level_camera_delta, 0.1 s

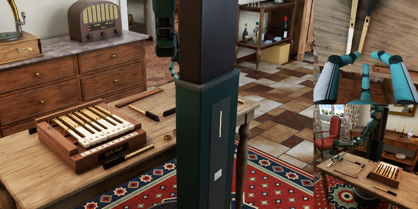R 102 603 1722, -1 100 -1, -91 -1 -42, 30, tips 0 -23 152, 20 12 152, -20 11 152. Base. Camera 680, -1 40 92, 100 3 0

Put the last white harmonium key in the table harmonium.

R537497506500481500501t500500501i500500500m500500500 B500500500
